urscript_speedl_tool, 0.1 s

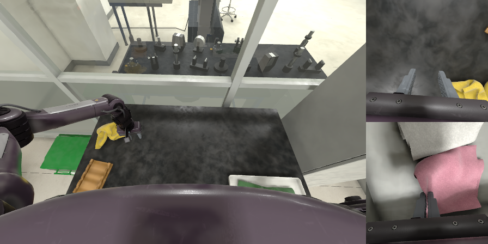R 332 925 -259, 21 98 -1, 98 -21 -4, 3. L -274 714 345, 0 100 -1, -98 0 -18, 46. Base. Head 0 58. Camera 1621, 0 85 53, 100 0 0

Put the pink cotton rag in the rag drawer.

speedl(in_tool([-0.001, -0.028, -0.006, 0.18, -0.01, 0.00]), a=5) # right
rq_move(244) # right
speedl(in_tool([0.000, 0.000, 0.000, 0.00, 0.00, 0.00]), a=5) # left
rq_move(149) # left
set_base([0.000, 0.000, 0.00])
set_head([0.00, 0.00])
